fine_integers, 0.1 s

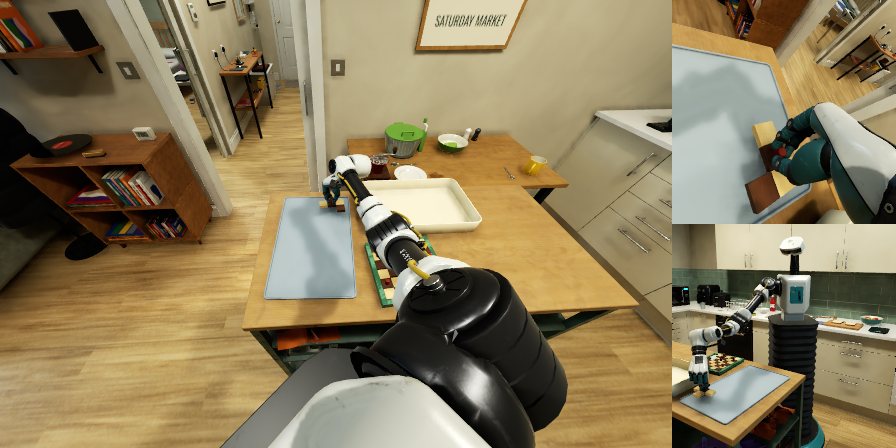R 562 -535 62, 0 0 -100, 100 7 0, 3, tips 15 37 124, 25 57 126, 6 54 125, -10 40 60, -21 40 54. Base. Head -44 47. Camera 50 -62 667, 49 -47 -73, -70 -72 0
56176,-53471,6217,-21423,-22976,-12,292,1515,3742,12399,2471,5673,12564,551,5395,12509,-965,4023,5952,-2117,3968,5418,0,0,0,-7703,8181

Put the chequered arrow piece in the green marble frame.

56189,-53445,9596,-21407,-22970,-24,0,1607,4756,12107,2245,5054,12379,586,5034,12336,-965,4133,5732,-2096,4017,5234,-8,7,5,-7698,8180
